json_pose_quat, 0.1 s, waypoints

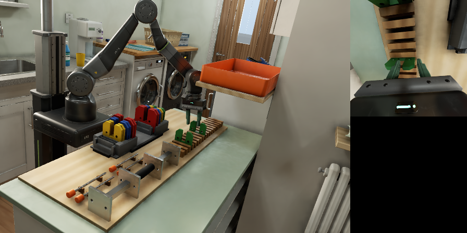R 540 267 85, 14 0 -99, -99 0 -14, 45. Base. Camera 1011 -914 573, -41 84 -35, 87 48 14
{"arm": {"position": [0.540, 0.267, 0.085], "rotation": [0.048, -0.704, 0.706, -0.051], "gripper": 0.045}, "base": [0.000, 0.000, 0.000]}

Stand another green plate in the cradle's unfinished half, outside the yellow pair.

{"arm": {"position": [0.532, 0.267, 0.080], "rotation": [0.049, -0.701, 0.710, -0.051], "gripper": 0.022}}
